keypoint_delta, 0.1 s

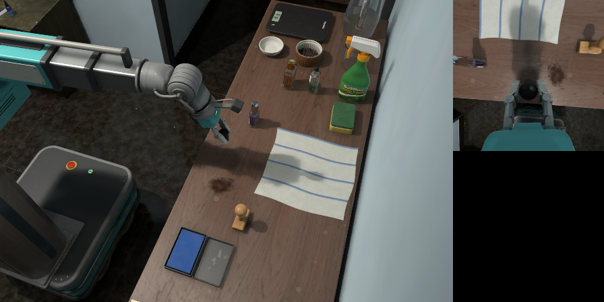R -32 833 626, 43 90 -10, -22 0 -97, 26. Camera 953, -3 82 57, 100 3 0

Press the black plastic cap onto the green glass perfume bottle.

R502478499491501477503501527
